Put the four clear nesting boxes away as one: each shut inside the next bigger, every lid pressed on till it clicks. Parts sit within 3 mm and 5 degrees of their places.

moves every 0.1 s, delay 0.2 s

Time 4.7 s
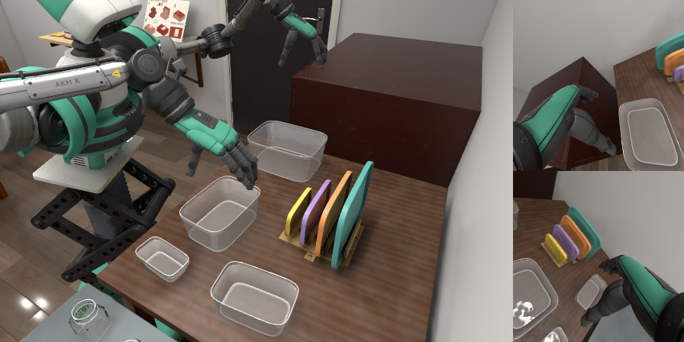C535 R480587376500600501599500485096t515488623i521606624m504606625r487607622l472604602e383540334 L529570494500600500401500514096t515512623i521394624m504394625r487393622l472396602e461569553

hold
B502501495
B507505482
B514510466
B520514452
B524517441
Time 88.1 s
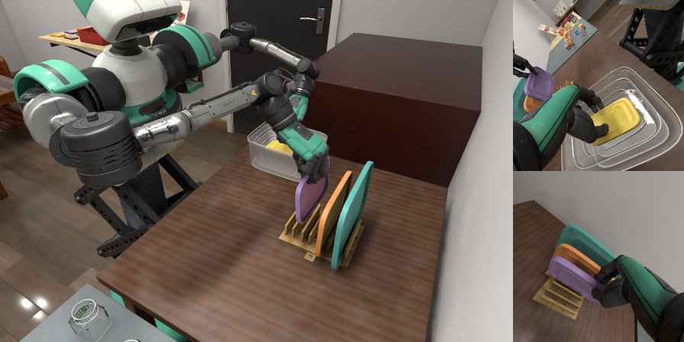C535 R527608404503600497588496453000t514538623i523552625m505551624r490543556l478542551e439561358 L521631486500600500550500586030t515476624i524431625m506431625r490460566l479461560e483570568

L499505500
L499504500500499500500
R500500500 L500502500500497500500
L501500500500495500500
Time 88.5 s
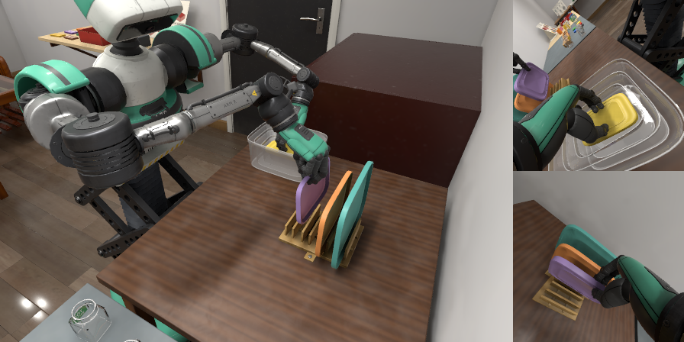C535 R527608404503600497588496453000t514538623i523552625m505551624r490543556l478542551e439561358 L521635486500600500550500586030t515476624i524431625m506431625r490460566l479461560e484571568

hold
hold
L500498500t499500500
L500496500
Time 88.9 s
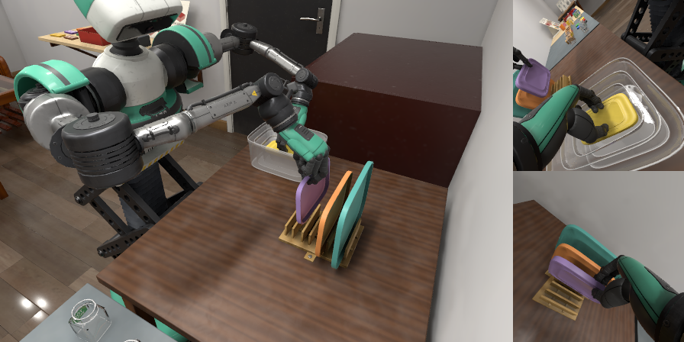C535 R527608404503600497588496453000t514538623i523552625m505551624r490543556l478542551e439561358 L521636486500600500546500589030t515476624i524431625m506431625r490460566l479461560e483570568

L500490500
L500483499
L506475496500501500500
L513468492500502500500t501500500
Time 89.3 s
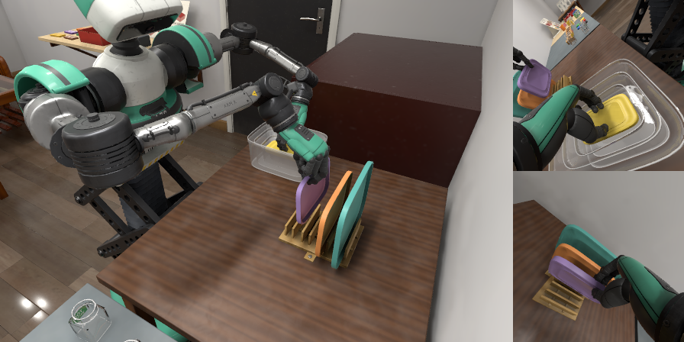C535 R527608404502600497588496453000t514538623i523552625m505551624r490543556l478542551e439561358 L521631486500600500546500589030t514476624i524431625m506431625r490460566l479461560e483570569

L521463488500503500500
L523464486500503500500
L515477490
L505492497
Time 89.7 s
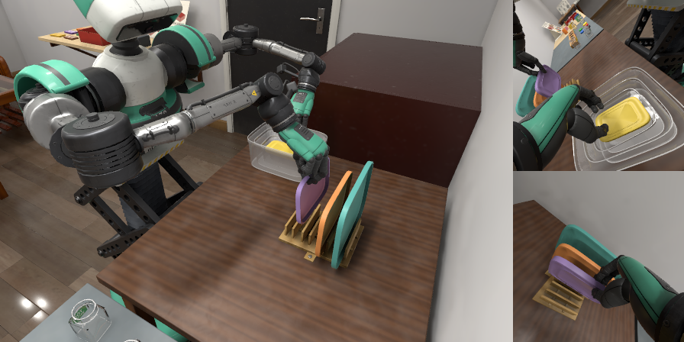C535 R527608404503600497588496453000t514538623i523552625m505551624r490543556l478542551e439561358 L528619483500600500549500587030t515476624i524431625m506431625r490460566l479461560e490573563

hold
hold
L500500500
Lt500506502i500490501m500496501r500500501
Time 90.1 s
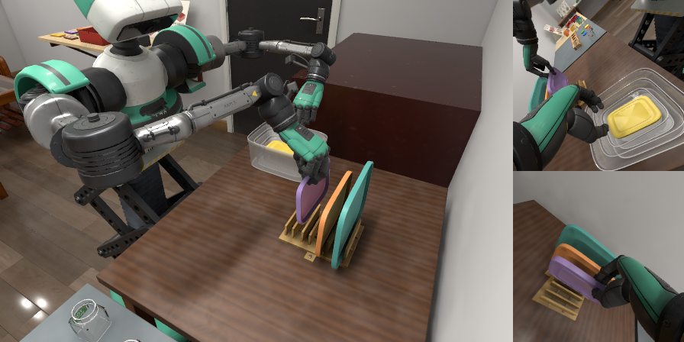C535 R527608404503600497588496453000t514538623i523552625m505551624r490543556l478542551e439561358 L530615481500600500550500587030t515476624i524431625m506431625r490460566l479461560e491573562

Rt500519492i499494497m500494497 Lt498526501i500472498m500482500r499498514l500501505
Lt499544493i499454490m499463496r497476541l499493529
Lt500549481i497457485m498451486r496434544l495459544
Lt500535481i497468484m498459483r497420523l489422523
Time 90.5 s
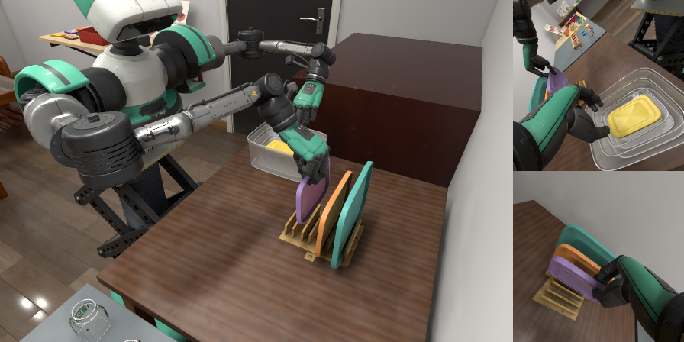C535 R527608404502600497588497453000t514538623i523552624m505551624r490543556l478542551e439561358 L530615481500600500550500587063t514493626i524411625m506419626r490460576l479462564e491573562

Lr501440499l492428497
Lt500508493m500491494r502470490l495456479
Lm500497498r501487493l501486488
R499499501501501500500 L498499498t501497503i500504503m500502502r500501502l503502502
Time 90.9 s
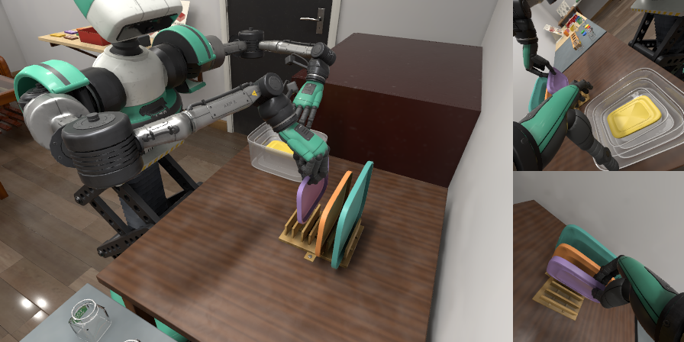C535 R527608404502600497588496453000t514538623i524552624m505551624r490543556l478542551e439561358 L530615481500600500550500587096t514536607i521371608m504371609r487378610l469385594e491573562

R492500505508505502500 L492496488t500491507i500510508m500508507r500510508l503508508
R485500509515510504500 L485493476t500488509i500513510m500511509r500512509l502504504
R478500512522514506500 L479491466t500491508i500504503m500506505r500503502
R474500515526517507500 L475489459t500498502i500501500m500499499r500501501l500501501e516504483
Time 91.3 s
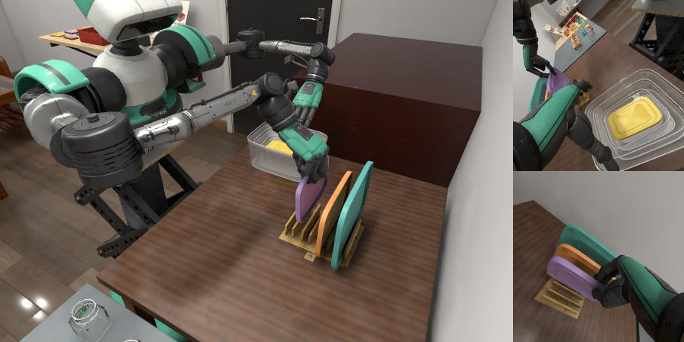C535 R525608406501600505585502448000t514538623i524552624m505551624r490543556l478542551e438562357 L528614478500600500550500587096t515531611i521377613m504375613r488378612l471384593e493574561

R472502516528518508500 L473488456t500506496i500503502m500501501r500502501e518504480
R471503516528518508500 L472488456500501500500t500501498m500504503r500503502l500503503e520505476
R471504517529518508500e480517485 L472489457t500498501
R473505518529518508500e477518485 L473488458t500496502m500503502
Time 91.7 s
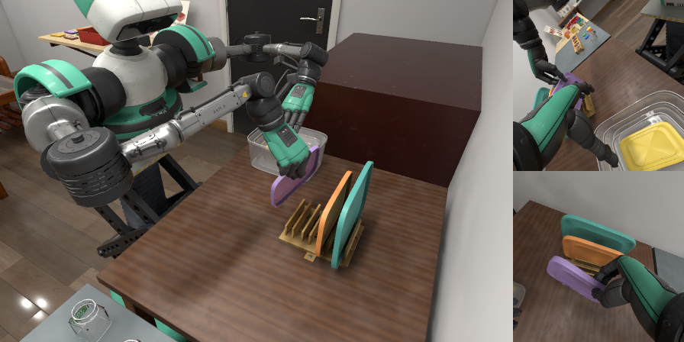C535 R512609414497588547566537434000t514538623i524552624m505551624r490543556l478542551e432569351 L516609458500600501550500587096t515528614i521383617m504380617r488383615l472385594e500577552

R476505517529518508500 L476490463t500496502
R478507516528518508500 L481492471t500495502i500503502m500502501
R479508516528518507500 L489495484t500500501i501500500m500501500
R480508518529517507500 L497498494t501500501
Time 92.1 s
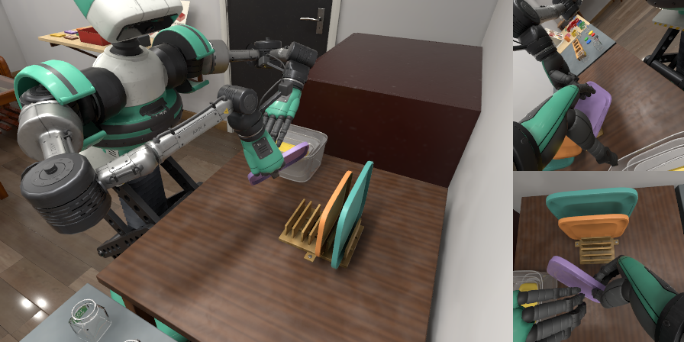C535 R503610422504566575545566440000t514538623i524552624m505551624r490543556l478542551e422577346 L507605443500600501550499586096t515523617i521384618m504383619r488384616l472386595e508578540

R480509521529517507500m500490496 L501499498t500501500i500498499m495492499
R480509522529518507500
R479510524529517508500 Lm498492499
R478511525528516508500 Li489492496m500499499
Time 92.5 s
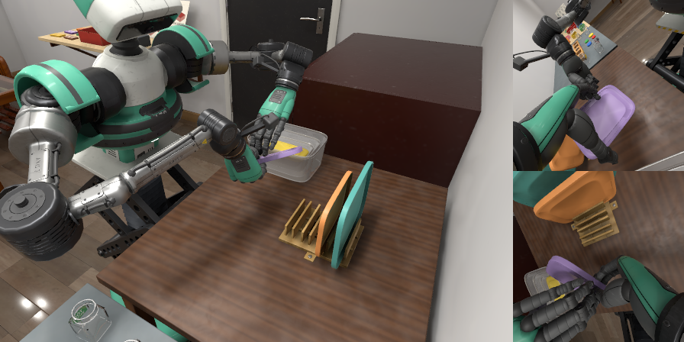C535 R495612428523531592523590464000t515540623i524553625m506553625r490543556l478542551e409587342 L505604441500600501552500586096t515522618i529390621m504385620r488383616l472386595e508578539

R482508522524515506500 Li491492496m500501500
R486507514519513504500 Li498499499m501502500
R492504508511507502500 Li501501501
Li501501501
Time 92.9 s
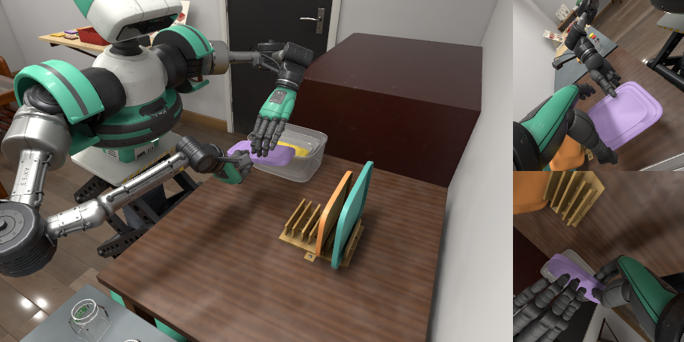C535 R488615437543499590508600497000t514539623i524553624m506551624r490543556l478542551e398595342 L505604440500600500551500586096t515522618i520383617m504382619r488383616l472386595e508578539

hold
hold
hold
hold
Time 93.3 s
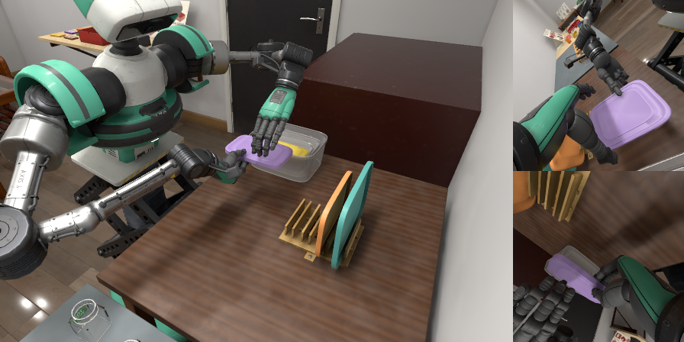C535 R487615439546494588507600503000t514539623i524553624m506551624r490543556l478542551e397595342 L506604440500600500550500586096t515522617i521384618m504383619r488383616l472386595e508578539

R500501500
hold
hold
hold
R499500500500501500500 L502510500502499504500
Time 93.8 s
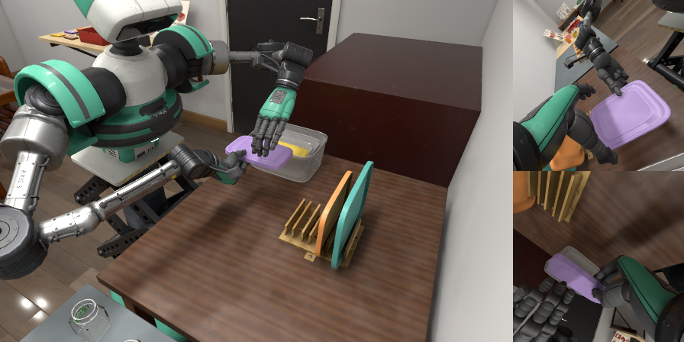C535 R487616438546494589507600503000t514539623i524553624m506551624r490543556l478542551e397595342 L506604440500600500550500586096t515522617i521384618m504383619r488383616l472386595e508578539

Re501496499 L503519501503499508500
R500500500 L502520501503500507500
L501516500502500504500
L500513500
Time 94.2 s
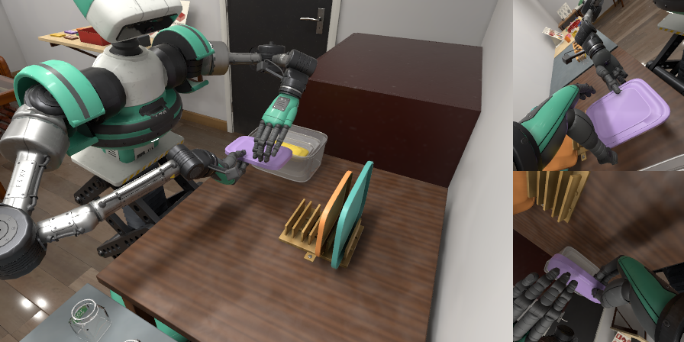C535 R487616438547494588507600503000t514539623i524553624m506551624r490543556l478542551e397594342 L506610441492600504550501587096t515522617i521384618m504383619r488383616l472386595e508581538

L499511501
L499506501
hold
L500500500
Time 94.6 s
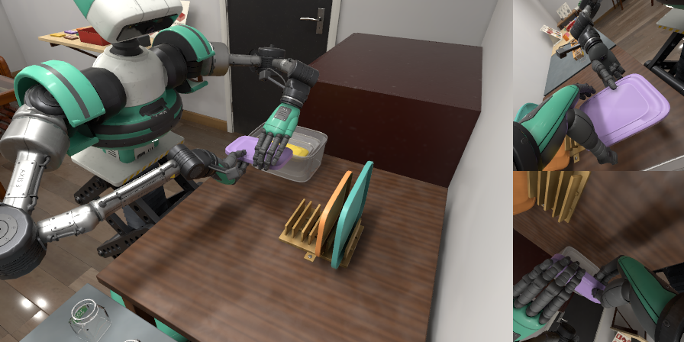C535 R487616438547494588507600503000t514539623i524553624m506551624r490543556l478542551e397594342 L506615441491599504550501587096t515522617i521384618m504383619r488383616l472386595e508582538

hold
Lt500497501i500504502m500503502r500502502l500503502
Lt500492504i500509505m500509505r500508505l500508506
Lt500489506i500512506m500512506r500512506l500510507
Li500511505m500512504r500513504l500510506
Lt500496502i500501500m499500500r500505501l500504503
